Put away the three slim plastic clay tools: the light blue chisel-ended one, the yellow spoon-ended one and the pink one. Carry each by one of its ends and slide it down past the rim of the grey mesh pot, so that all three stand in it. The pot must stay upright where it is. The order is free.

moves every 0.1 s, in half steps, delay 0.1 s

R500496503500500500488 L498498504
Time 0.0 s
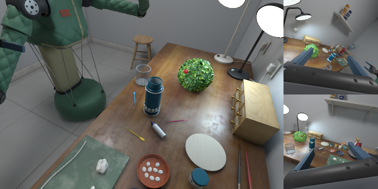C541 R409549347597507476481459411110e299648404 L523531508536507407414463464110e503591667

R507502502501502502500
R517508501504502505477 L500496503
R538522501508506509500
R561538497513512515488
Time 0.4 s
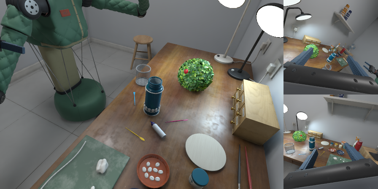C541 R412551347596510475480461410087e299648403 L523531508536507407414463464110e503591668

R580552497520516520500
R587560496523518523488
R582560497521516521500
R574556499520514520500
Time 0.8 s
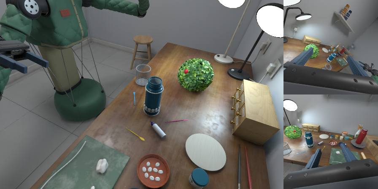C541 R429563345590528467475471408063e302642397 L523531508536507407414463464110e503591667

R565552499517514520488e573502484
R568554499517516520500e634542511
R572558501520516520500e671562531
R579562500521516521489e679554541
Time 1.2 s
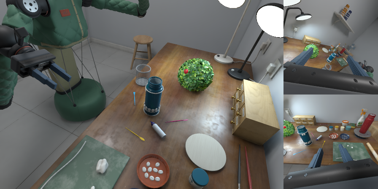C541 R444576345581545463468480407051e318644395 L523531508536507407414463464110e502591668

R582566500521518524500e677540547
R585568503522518526488e671530556
R585570503524518524500e660518559 L495496504
R584572501524518524500e649508561
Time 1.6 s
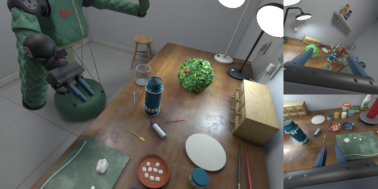C541 R462591344567564463460489409028e355653404 L523531508536507407414463464110e503591667

R585576500522520526500e642500562
R582578500522520526500e632492563
R579580500524520524500e625486564
R572580501523518523500e612482561
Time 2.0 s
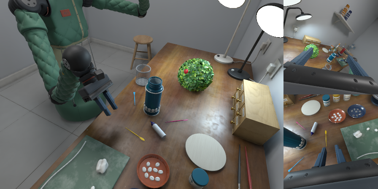C541 R481608344549581468449497414028e384653417 L523531509536507407414463464110e503591667

R559576501518516521500e589482553
R544566499513512515500e569486549 L496496501
R523548496507506508500e549494544
R506530498503502503500e532500533
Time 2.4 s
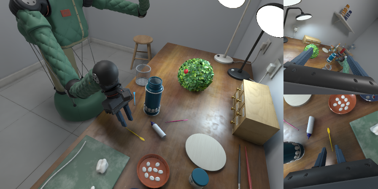C541 R493623344535590475441500420028e404650429 L523531509536507407414463464110e503591668

hold
hold
R497498497
hold
hold
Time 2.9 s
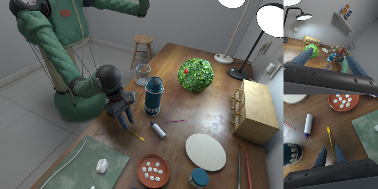C541 R494626344534591475440500420028e408650433 L523531509536507407414463464110e503591668

hold
R496496498
R493496498
R496496498
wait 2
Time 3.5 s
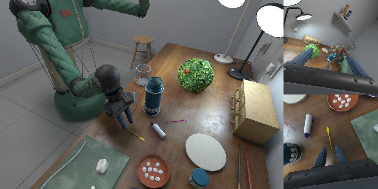C541 R493626343534591475440500420028e408650433 L523531509536507407414463464110e503591668

R497498500
R497502500e508498506
R497506500e514498517
R499506498e518498521
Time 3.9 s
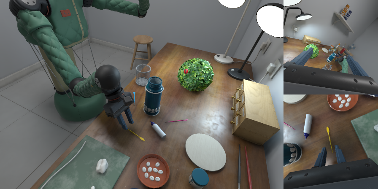C541 R493626344534591475440500420028e408650434 L523531509536507407414463464110e503591668

R497506497500502500500e519496518
R499508498e517498520
R499508498e517498520
R497508500e517498520
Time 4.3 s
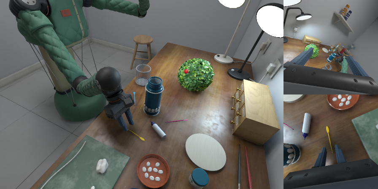C541 R493628343534591475440500420028e412650438 L523531509536507407414463464110e503591668

R498508501e517496520
R497508500e517496520
R499506498e517496520
R499506498e519494518
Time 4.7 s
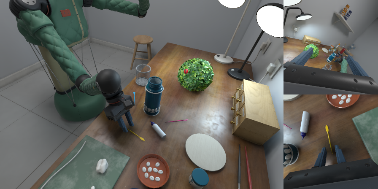C541 R493630343534591475440500420028e415650443 L523531509536507407414463464110e503591668

R496506498e517494517
R497504500e516494518
R497504500e517494517
R497498500e496500493
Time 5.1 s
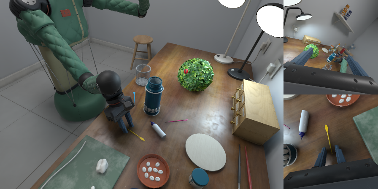C541 R493632343534591474440500420028e419649447 L523531509536507407414463464110e503591668

hold
hold
hold
hold
R500498500
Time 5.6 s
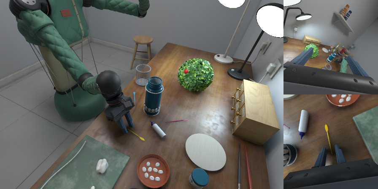C541 R493632343534591475440500420028e418650446 L523531509536507407414463464110e503591668

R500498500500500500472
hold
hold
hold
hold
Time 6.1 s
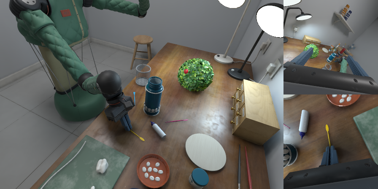C541 R493632343533591475440500420003e418649446 L523531509536507407414463464110e503591668

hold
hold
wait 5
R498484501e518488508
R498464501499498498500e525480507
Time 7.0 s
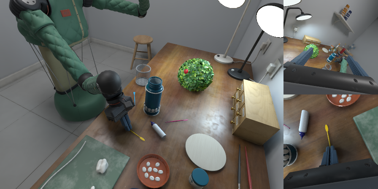C541 R493631343533591474440500420002e418649446 L523531509536507407414463464110e503591668

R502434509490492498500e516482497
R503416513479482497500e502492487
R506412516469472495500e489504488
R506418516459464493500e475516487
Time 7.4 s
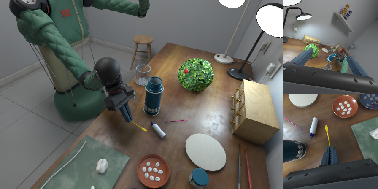C541 R494617345538587468447492415004e421647446 L523531509536507407414463464110e503591668

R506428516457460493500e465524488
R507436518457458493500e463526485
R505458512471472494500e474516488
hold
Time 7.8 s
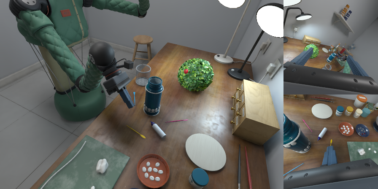C541 R496603349552573456472466410000e415651443 L523531509536507407414463464110e503591668

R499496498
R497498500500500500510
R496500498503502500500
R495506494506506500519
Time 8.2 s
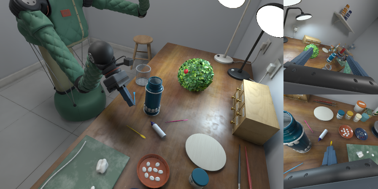C541 R496602350553572455473465410000e413652443 L523531509536507407414463464110e503591668

R494520490514512501500
R491536487524520503509
R491552489531528505500
R488562489535532507500
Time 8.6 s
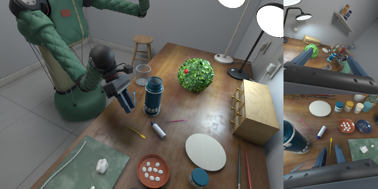C541 R495608347547578460463476410028e416650444 L523531509536507407414463464110e503591668

R491562492536532505500e553470539
R490556495534530505500e571458554
R496542501525522505500e562460550
R498528501514514504500e539472530
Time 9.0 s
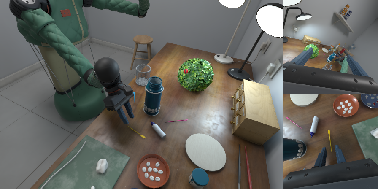C541 R494621346536589472444497417028e426645453 L523531509536507407414463464110e503591668

R499514498507508502500e520484514
hold
R497500500 L496496498
R497498500
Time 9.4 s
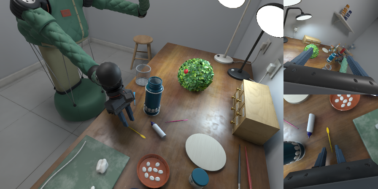C541 R494625346534591475440500420028e432641457 L523531509536507407414463464110e503591667

hold
R499504498
R503514497e509494511
R505522496500502500500e518488521
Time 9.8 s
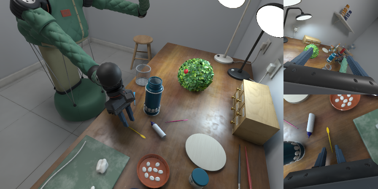C541 R494626346534591475440500420028e432641457 L523531509536507407414463464110e503591668

R505526496e516490521
R502524499
R499516498
R496506498
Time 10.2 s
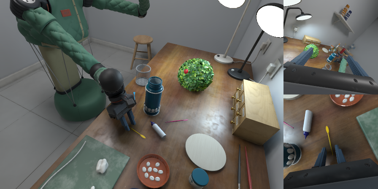C541 R495631346534591474439500421028e434640462 L523531509536507407414463464110e503591667

hold
R497500500500500500494
hold
hold
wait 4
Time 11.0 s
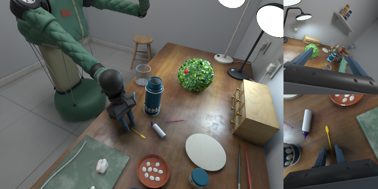C541 R495632345534590474439500421027e434641462 L523531509536507407414463464110e503591667

R499500498501500502494
hold
R499500498500500500494
hold
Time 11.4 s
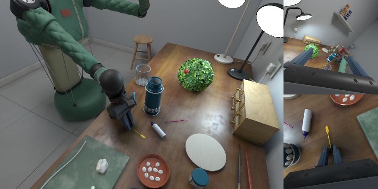C541 R495632345533591475439500421016e434640462 L523531509536507407414463464110e503591667

R496500498500500500497
hold
R496500498500500500497
hold
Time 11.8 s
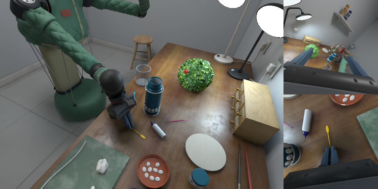C541 R495632345533591475439500420005e434640462 L523531509536507407414463464110e503591667

R499500498
hold
hold
R497486500500500500504
R498466501497498500500
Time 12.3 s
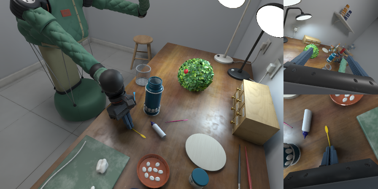C541 R495632345533591474439500420002e434640462 L523531509536507407414463464110e503591667

R501434507490492498500
R502414511480482496500
R505412514471472494500e490510495
R506422516462464490500e478526496
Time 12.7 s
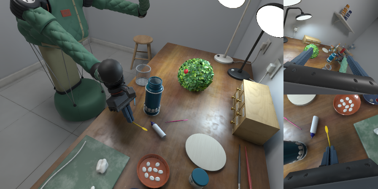C541 R496620347536588470445494417003e436638461 L523531509536507407414463464110e503591667

R508430515457458490500
R509434516455458491500
R509438519457458490500
R510440521457458490500
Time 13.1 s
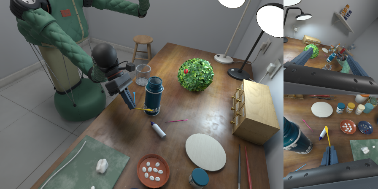C541 R498604350551575457469470410003e430644461 L523531509536507407414463464110e503591667

R508440522457458490500e459532480
R508440525457458490500
R508440525457458490500
R509440529457456490500
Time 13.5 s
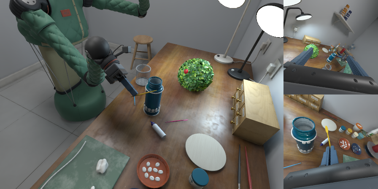C541 R500592355569557455493443418003e422651457 L523531509536507407414463464110e503591667

R508442530457456490500
R508444533457458490500
R508444533457458490500
R507444536457458490500
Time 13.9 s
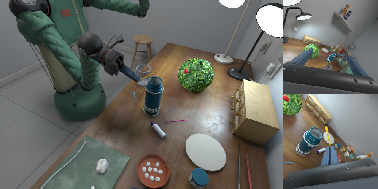C541 R502579362585538463511419442003e414655451 L523531509536507407414463464110e503591667

R507448539458458491500
R507448542457458490500
R506450543457456490500
R505452546457456490500
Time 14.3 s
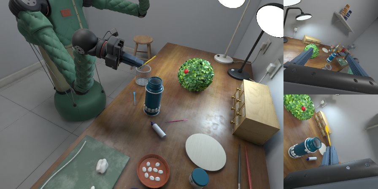C541 R505568371595523481519405475003e407655441 L523531509536507407414463464110e503591667

R505456549458458491500
R505458551458458491500
R503462553457456490500
R505468554457456490500
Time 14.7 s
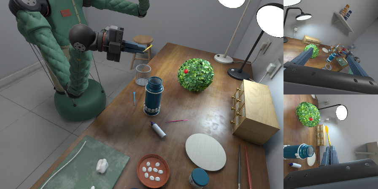C541 R506559382599515505514402513003e401653430 L523531509536507407414463464110e503591668

R503472558455456491500
R503478558458458491500
R503486561458458491500
R503494561457458493500
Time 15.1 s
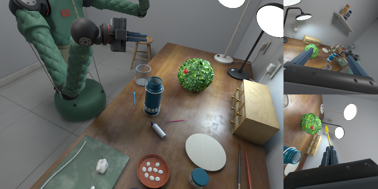C541 R508554394594515531499411546003e399648421 L523531509536507407414463464110e503591668

R503504561457458493500e508476479
R501512562458458491500
R502522560458458491500
R499528551457458493500
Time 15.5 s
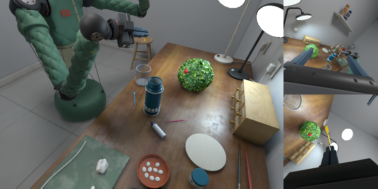C541 R509555408582524553476431568003e400643415 L523531509536507407414463464110e503591668

R498536547455458491500
R498542544455458491500
R497546542455458491500
R496548535458458491500
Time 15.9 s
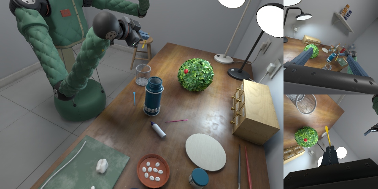C541 R510563419565539565450457575003e399638411 L523531509536507407414463464110e503591668

R498552531458458491500e484466458
R498554528457460493500e479460449
R496556522459464493500e474458449
R500558524465468493500e480468462
